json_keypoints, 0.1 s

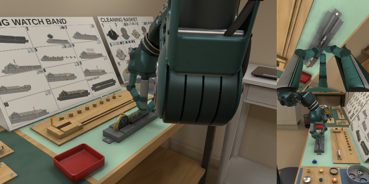R 214 -325 54, 1 -1 -100, -94 35 -1, 11, tips 0 -11 150, 13 8 152, -13 8 153. Base. Camera 88 206 295, 25 -90 -35, -96 -28 3
{"arm": {"points": [213.1, -324.0, 173.8, 228.9, -330.6, 54.0, 199.7, -319.7, 53.6], "thumb": [0.0, -11.1, 150.3], "index": [13.4, 7.7, 152.5], "middle": [-13.2, 7.6, 152.8]}, "base": [0.0, 0.0, 0.000]}

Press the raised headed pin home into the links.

{"arm": {"points": [213.6, -324.2, 159.7, 230.6, -330.6, 39.7, 196.4, -317.8, 39.8], "thumb": [0.0, -19.5, 154.4], "index": [14.0, 7.9, 152.9], "middle": [-13.3, 7.8, 153.0]}}
